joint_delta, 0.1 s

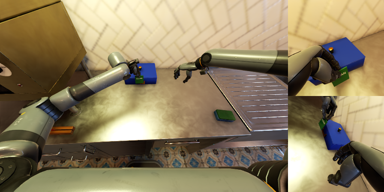R joints 93 83 -102 106 116 -32 -20, 608 -242 1041, 2 3 -100, 67 74 4, 41, tips 17 18 123, 26 75 124, 6 75 125, -15 75 121. L joints 50 44 -51 102 43 -61 72, 654 38 1032, -1 -41 -91, -100 -2 1, 0, tips 17 -39 123, 24 -55 124, 6 -52 125, -14 -42 56. Torso joints 717. Base. Head 0 52. Camera 127 -1 1466, 62 0 -78, 0 -100 0

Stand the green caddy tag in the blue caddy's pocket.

R500500500501500500500501t500499500i500501500m500500500r500500500 L523460489427495525483501t502486495i500507498m500507496r500500500 B500500500
